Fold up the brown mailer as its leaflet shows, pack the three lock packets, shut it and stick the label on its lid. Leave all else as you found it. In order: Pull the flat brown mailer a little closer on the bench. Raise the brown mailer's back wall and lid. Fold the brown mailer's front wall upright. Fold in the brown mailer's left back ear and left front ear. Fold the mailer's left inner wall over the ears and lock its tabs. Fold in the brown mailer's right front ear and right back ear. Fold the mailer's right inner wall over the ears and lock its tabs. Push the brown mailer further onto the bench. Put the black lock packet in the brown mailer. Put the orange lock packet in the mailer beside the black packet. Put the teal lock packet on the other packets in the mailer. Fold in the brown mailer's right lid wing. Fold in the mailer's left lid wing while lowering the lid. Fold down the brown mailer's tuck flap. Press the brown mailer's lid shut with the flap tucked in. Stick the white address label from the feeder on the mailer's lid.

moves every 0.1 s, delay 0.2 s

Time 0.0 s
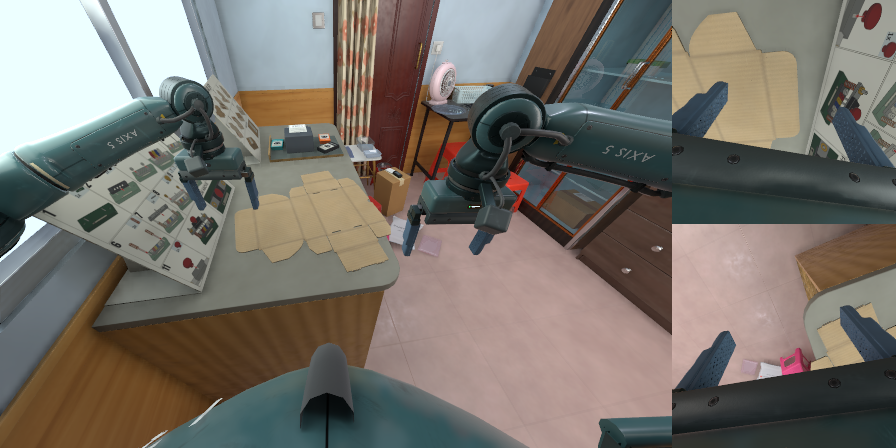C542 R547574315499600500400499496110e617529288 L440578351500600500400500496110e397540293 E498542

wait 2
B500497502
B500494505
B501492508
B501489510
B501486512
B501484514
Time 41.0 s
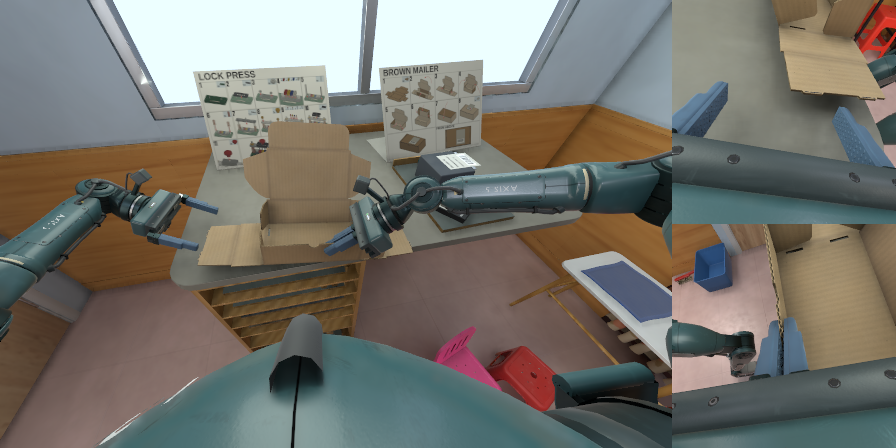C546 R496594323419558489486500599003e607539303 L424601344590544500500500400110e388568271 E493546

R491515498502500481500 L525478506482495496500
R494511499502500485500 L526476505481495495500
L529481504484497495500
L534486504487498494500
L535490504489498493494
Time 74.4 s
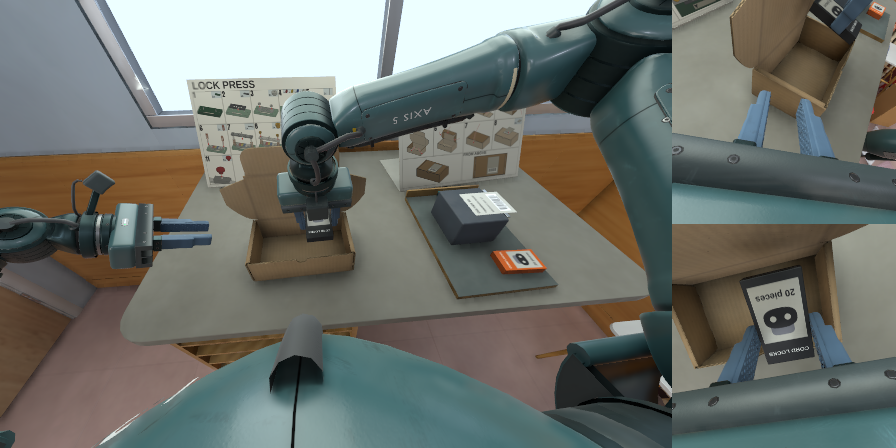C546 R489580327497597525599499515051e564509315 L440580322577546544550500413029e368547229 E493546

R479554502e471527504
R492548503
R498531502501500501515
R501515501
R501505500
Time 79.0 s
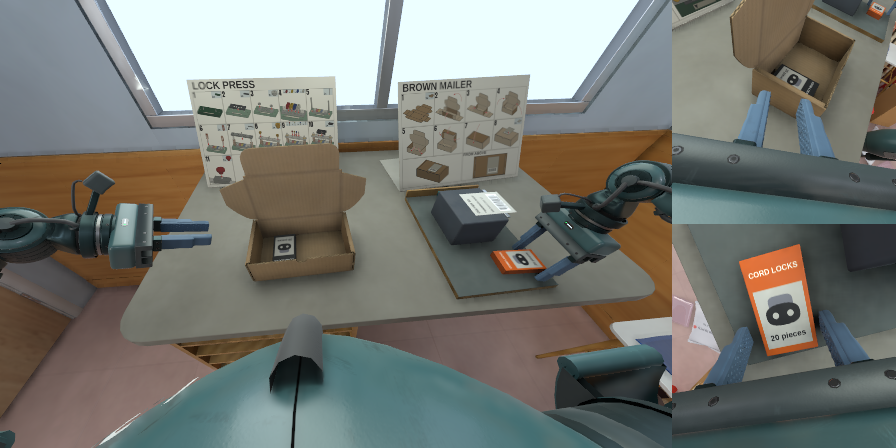C546 R607603323476597499495500600070e636540250 L440580322577546544550500413029e368547229 E493546

hold
R500500500500500500497
hold
R500500500500500500497
hold
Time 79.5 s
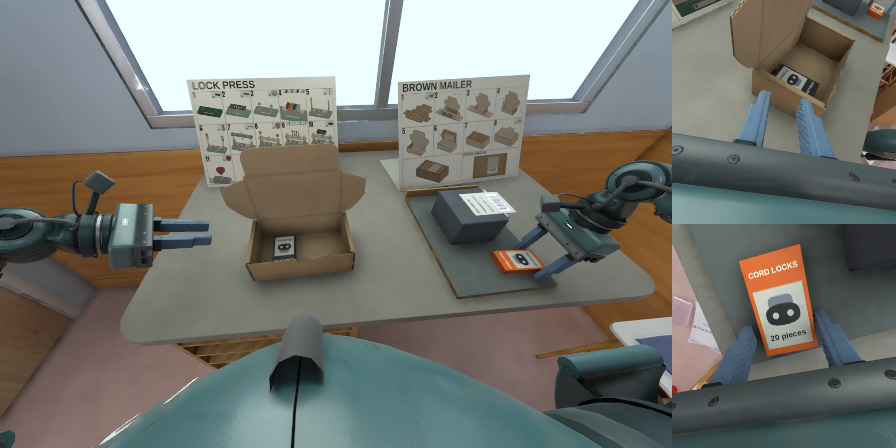C546 R607603323476597499495500600062e636540250 L440580322577546544550500413029e368547229 E493546

R500500500500500500497
hold
R500500500500500500497
hold
R500500500500500500497
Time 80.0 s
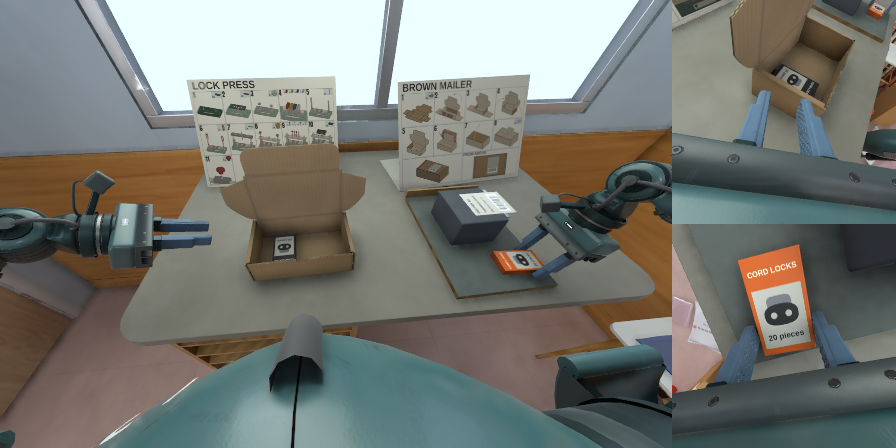C546 R607603323476597499495500600056e636540250 L440580322577546544550500413029e368547229 E493546

hold
hold
R500500500500500500497
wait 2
R500471501
R498443501
R487439499500501500500
R475451498500503500500
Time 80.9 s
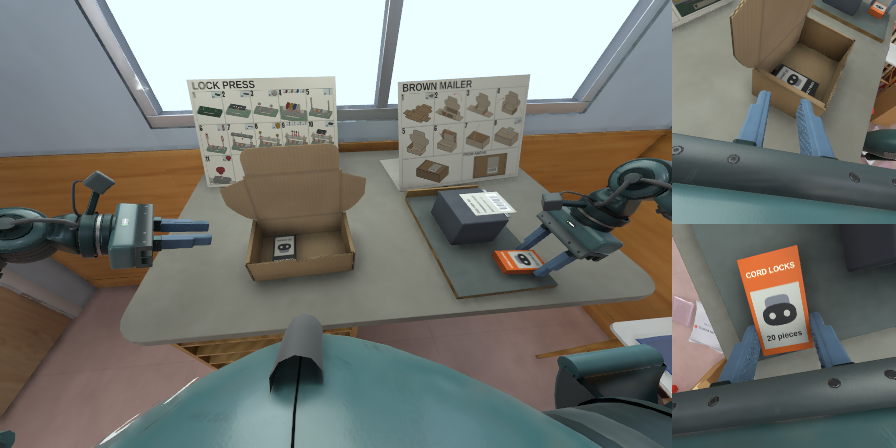C546 R607598323476597499495500600051e636540250 L440580322577546544550500413029e368547229 E493546

R460471502500510500500
R448490507500520500500
R439499511500530500500
R433499513500536500500
R432499513500538501500e488482542 Le500500501
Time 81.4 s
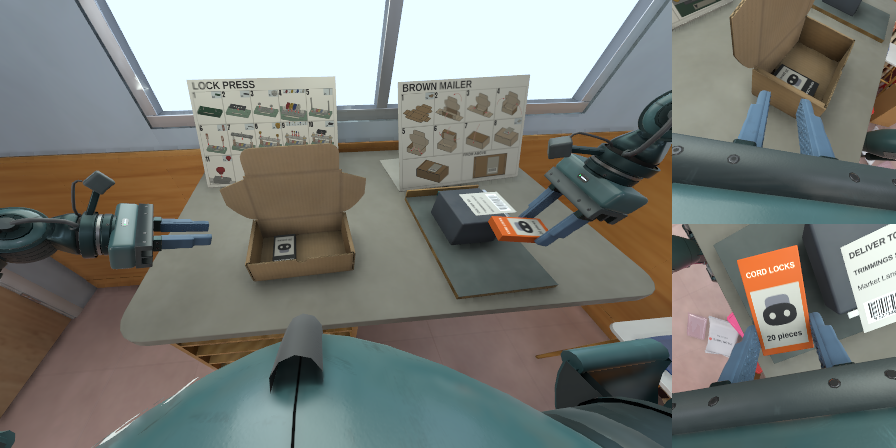C546 R591577323476597503511499599051e635538255 L440580322577546544550500413029e368547229 E493546

R433499512501538501500
R433499510501536500500
R431500507501533500500
R429500504501531501500e452473560
R428501499501529501500e442473557
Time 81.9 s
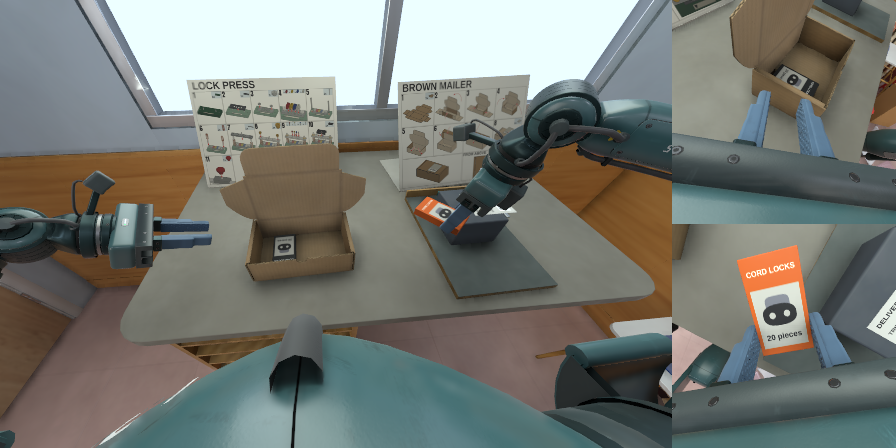C546 R554577329484597517571500571051e626528279 L440580322577546544550500413029e368547229 E493546

R429503497501527501500e433478552
R430506496501525501500e427482544
R433509496501520501500
R437514497501513501500
R449529499500507501500
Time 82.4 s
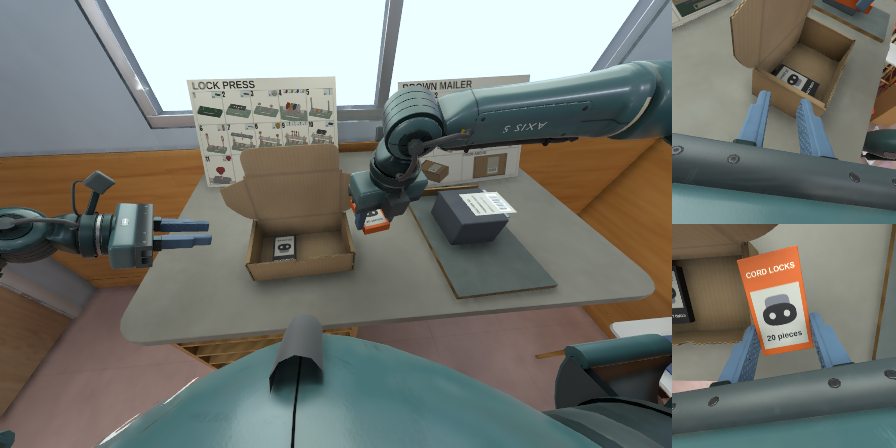C546 R515579328494597523597499526051e593515308 L440580322577546544550500413029e368547229 E493546

R467551501
R484556502
R495544502
R500525502501500500515e495510502
R502510501
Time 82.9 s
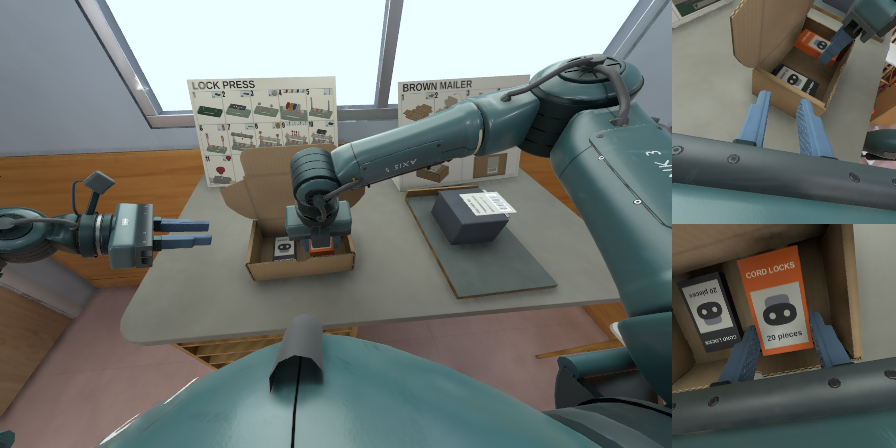C546 R492598326497597524599500514051e566524318 L440580322577546544550500413029e368547229 E493546

hold
hold
hold
hold
R500472500
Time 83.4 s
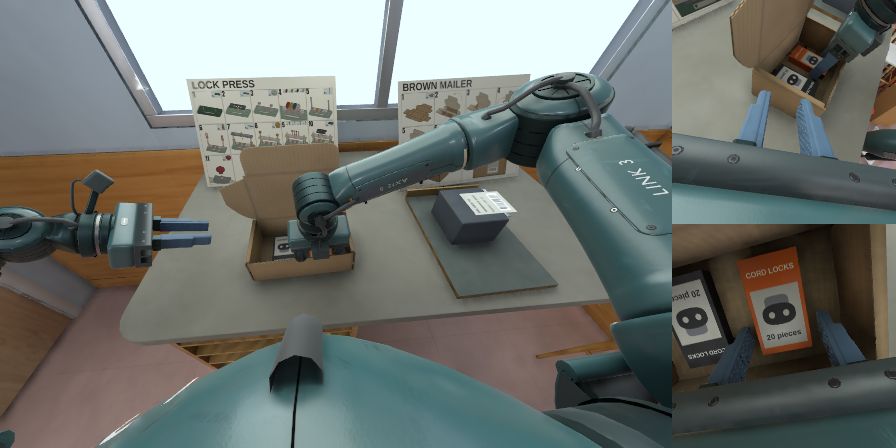C546 R492604327497597524599500513066e565526319 L440580322577546544550500413029e368547229 E493546

R504445499
R523444498
R545457499499500500500
R560471502498500500500
R566481503497501500500e566496472
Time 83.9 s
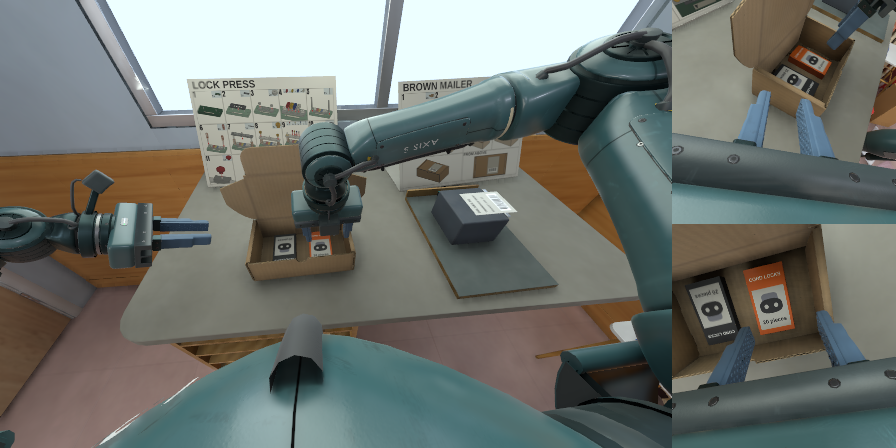C546 R499585326497597525599500514066e572517316 L440580322577546544550500413029e368547229 E493546

R569487504497501499500e565502466
R571491505496501499500e561509461
R569495506496502499500e553514460
R564498509496502499506e543515462
R559501517496501499500e532515468
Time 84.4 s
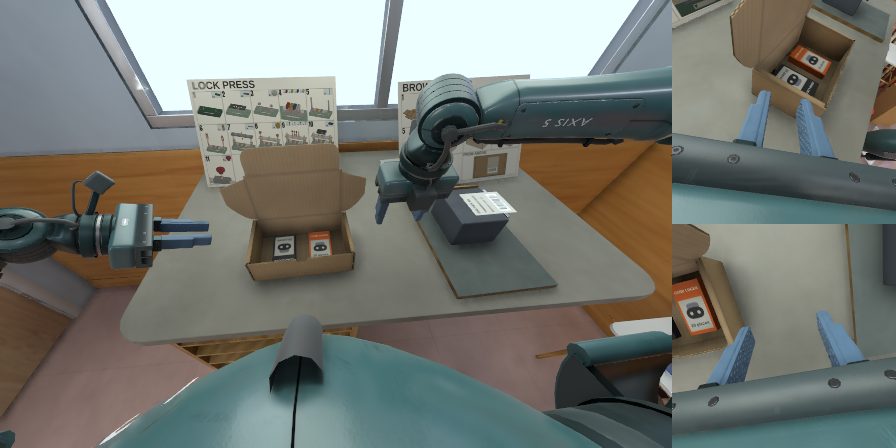C546 R535576329497598520599501512066e606517300 L440580322577546544550500413029e368547229 E493546

R555502526496502499511e521513477
R552503537496502499500e510509489
R549503545496502499513e500504501
R546504554496502499500
R542504560496502499518
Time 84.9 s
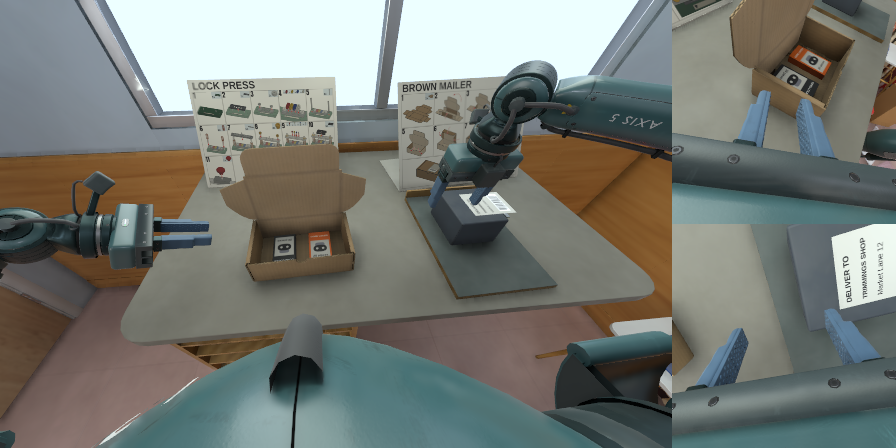C546 R565576344498599513600501509086e622524286 L440580322577546544550500413029e368547229 E493546

R535505558496501499500
R529505554497501499500
R523504546498501499500
R512503527
R503501510
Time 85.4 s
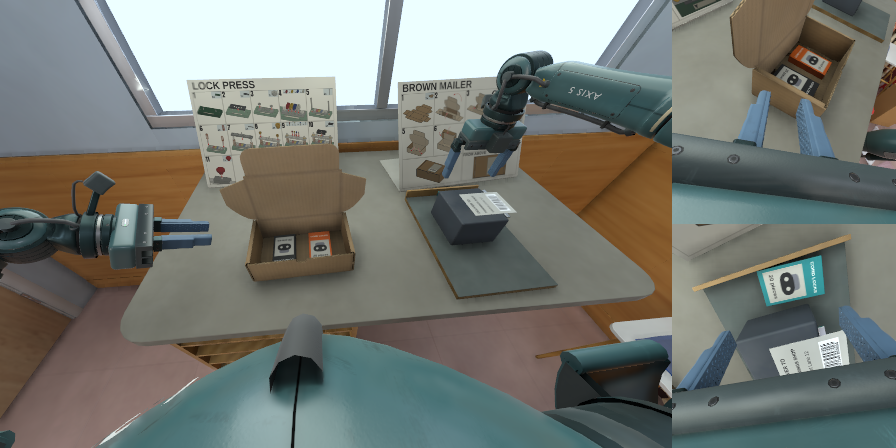C546 R584579373499600505600501507108e612525298 L440580322577546544550500413029e368547229 E493546

hold
hold
hold
hold
hold
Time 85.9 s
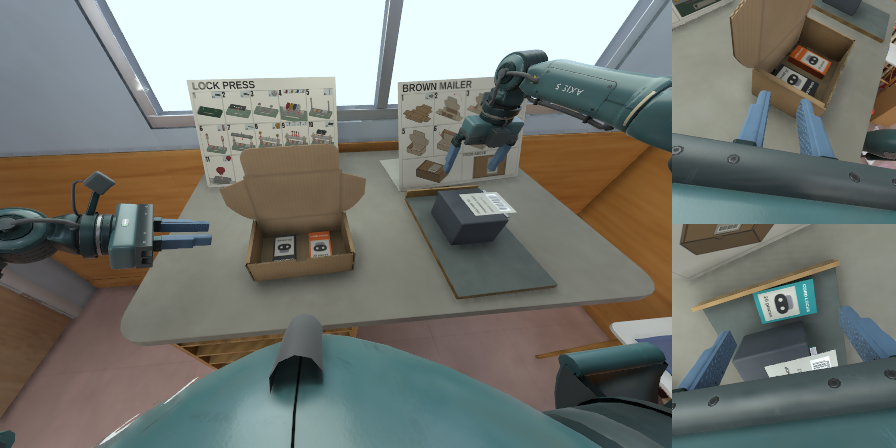C546 R586579378499600505600500506108e607525302 L440580322577546544550500413029e368547229 E493546

R499500501
hold
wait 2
R500522496
R500542493
R501545494
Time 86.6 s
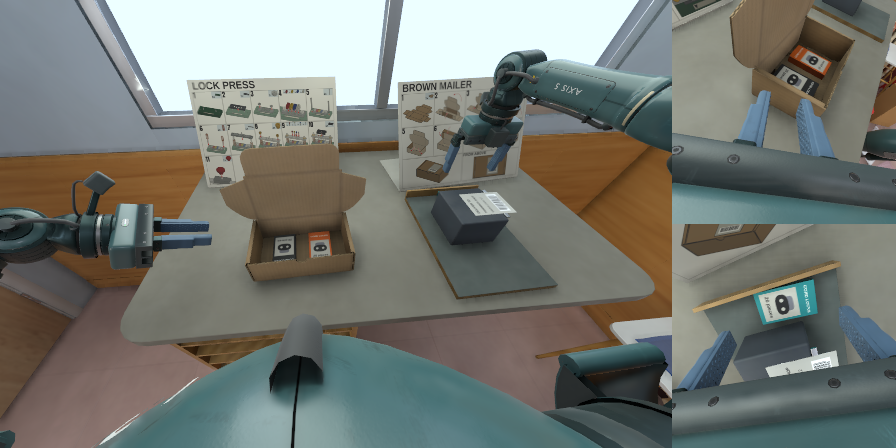C546 R586580378499600506600500506108e606525303 L440580322577546544550500413029e368547229 E493546

R501536498
R500530499e499509502
R500524500e498505502
R500514500
hold
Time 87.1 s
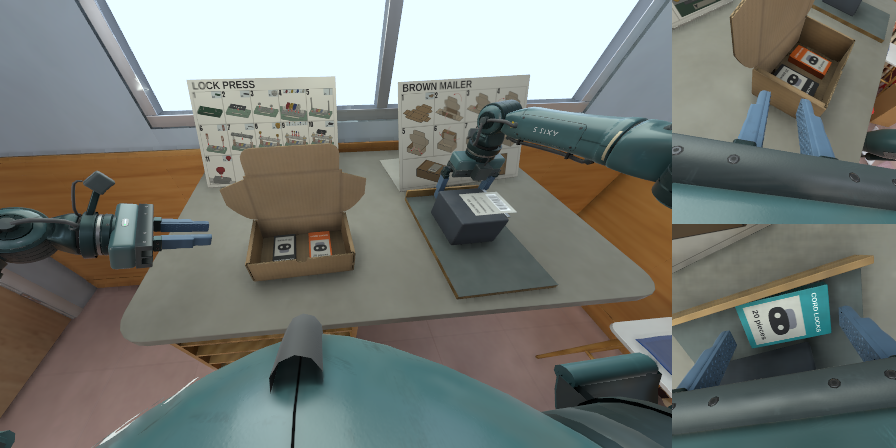C546 R586601376499600505600500506108e608533302 L440580322577546544550500413029e368547229 E493546

R500500500
R500499500500500499497
hold
R500500500500500500497
hold
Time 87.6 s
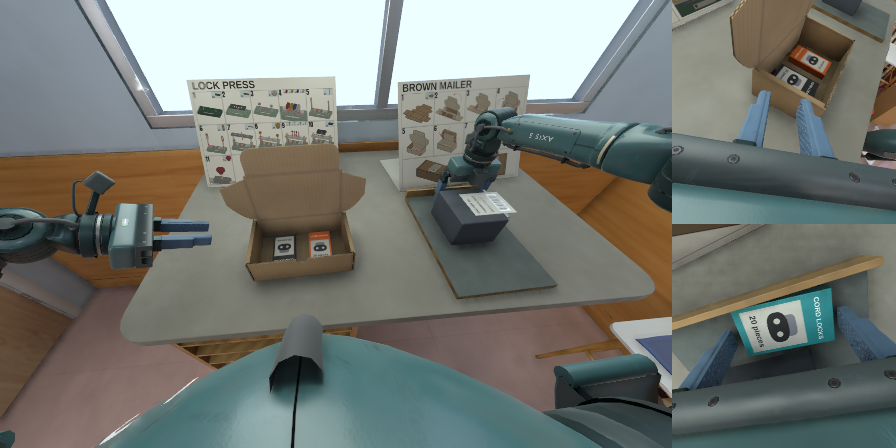C546 R586603376500600506600500506105e608534302 L440580322577546544550500413029e368547229 E493546

R500500500500500500497
hold
R500500500500500500497
hold
R500500500500500500497
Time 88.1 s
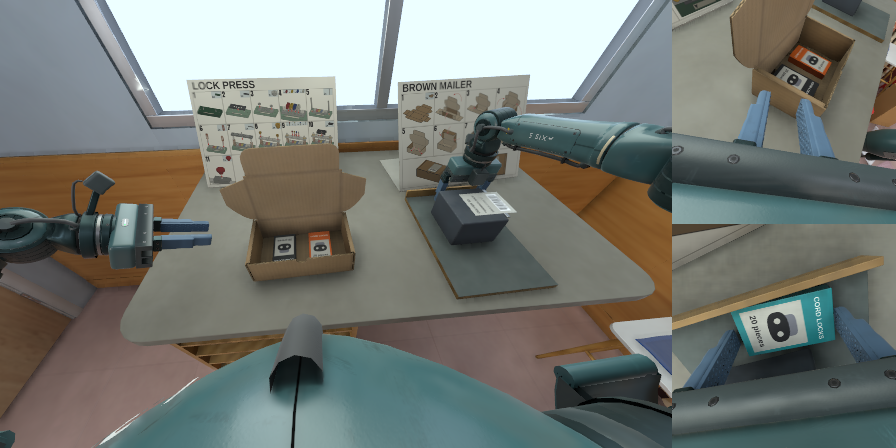C546 R586603376500600506600500506096e608534302 L440580322577546544550500413029e368547229 E493546

hold
R500500500500500500497
hold
R500500500500500500497
hold
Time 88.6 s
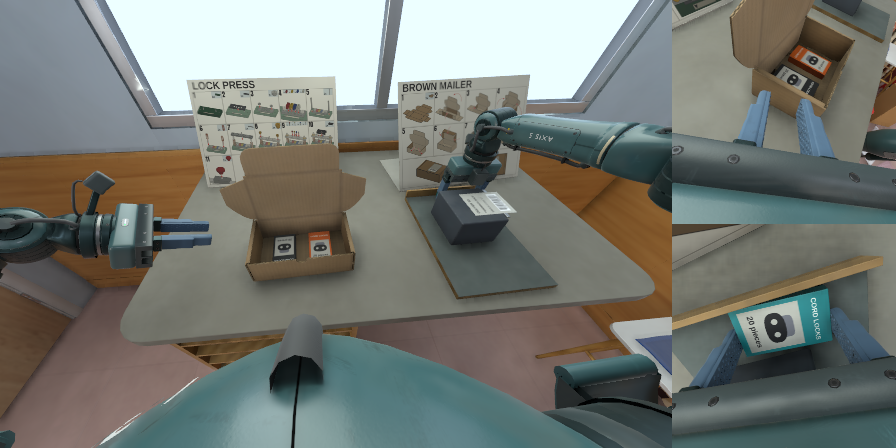C546 R586603376500600506600500506090e608534302 L440580322577546544550500413029e368547229 E493546

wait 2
R500500500500500500497
R500496500 L499497502500500501513
R500473499 L494483509498501505500
R498448498 L490468517496502509513
R490441497 L492465522495503509500
R481450494 L498468525496506506500
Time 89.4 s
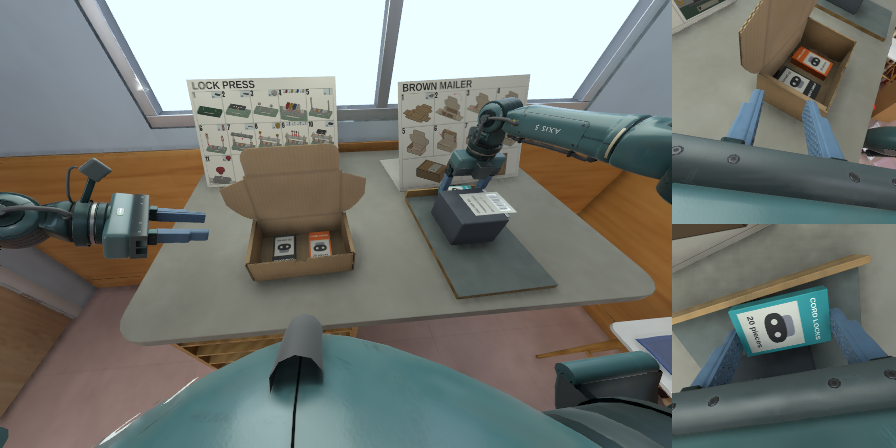C546 R586595376500600506600500506088e608532302 L439575324575550542549500413045e368547231 E493546

R473472483500500500500 L511472528498514502500
R467490469501499501500 L524475530500521500500
R463499454502499501500 L535481525501522499500
R459500442503498501500e520497478 L540489518501518499492
R456500436503498501500e515495481 L543507512501510499500
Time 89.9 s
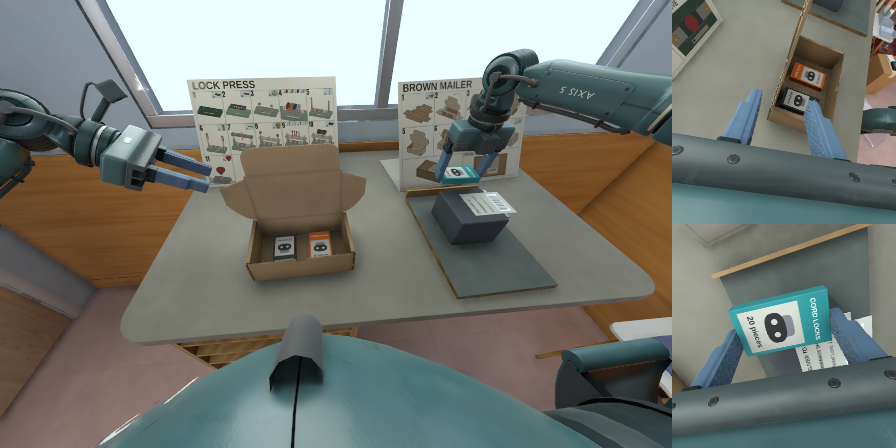C546 R573577365500600507600500507088e611524298 L444559339580557521526499404045e376554258 E493546

R453500437503498501500 L544522508501503500483
R449500446503498501500 L536525504
R447500459502498501500 L524519502500499500474
R442501475501498501500 L511511502
R439502487501499500500e458485535 L503504501500500499473
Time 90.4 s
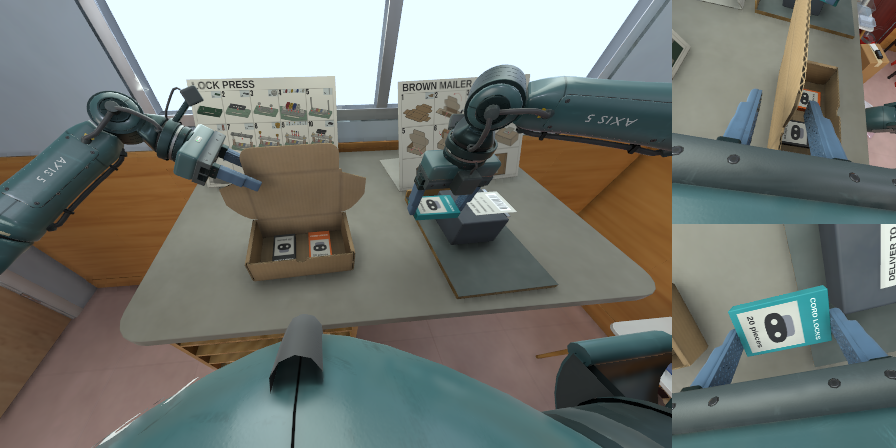C546 R548577334499599514599500511088e617521291 L465565344582556511513500401041e387559275 E493546

R434503493501499500500e447484537
R432503494502499501500e441488534 L499499500500499500482
R430505495e437493530 L499499500
R431506495501499501500e435496524
R436508496501499501500
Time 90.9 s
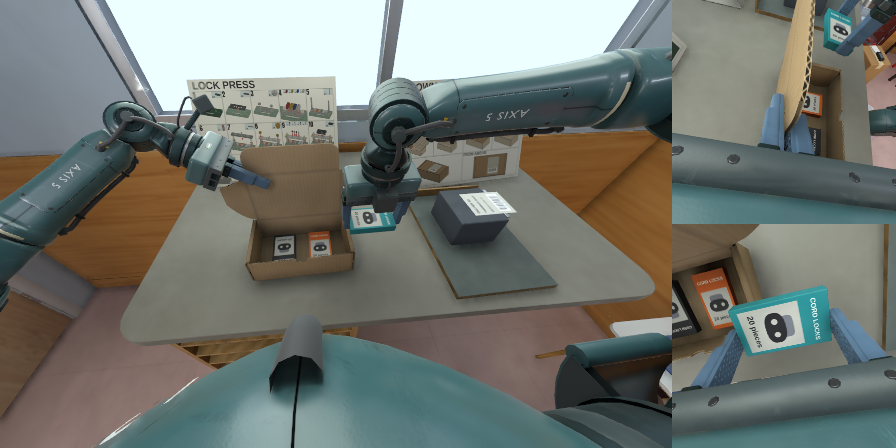C546 R514578327498599517599499513088e593514308 L467568345582556512514500401003e389561276 E493546

R442513497
R455532499
R468548501
R483545502
R495530502501499500516
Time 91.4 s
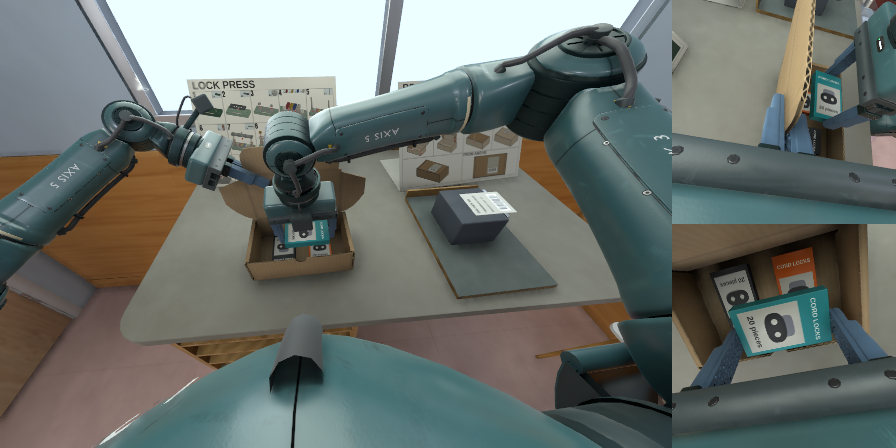C546 R484589325498599517599500513088e561517317 L467567345582556512514500401002e389560276 E493546

R501515501
hold
R501501501
hold
hold
